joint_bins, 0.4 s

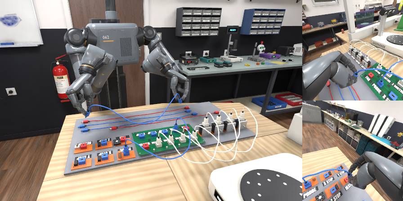R joints 14 0 -8 119 -34 -105 75, 533 -280 156, 34 11 -93, 30 -95 0, 0, tips 14 35 122, 24 58 125, 6 45 63, -14 43 56. L joints 28 31 -43 119 -1 -107 118, 569 126 135, 39 -24 -89, -49 -87 2, 0, tips 14 -34 123, 24 -57 125, 6 -45 63, -14 -43 56. Torso joints 688. Base. Camera 1139 -344 444, -80 44 -41, 49 87 -1

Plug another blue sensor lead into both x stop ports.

137 142 144 116 150 137 171 0 128 128 128 128 128 128 128 128 128 128 128 128 140 90 116 95 104 118 182 1 128 130 129 128 126 129 128 128 128 128 128 128 128 128 128 128
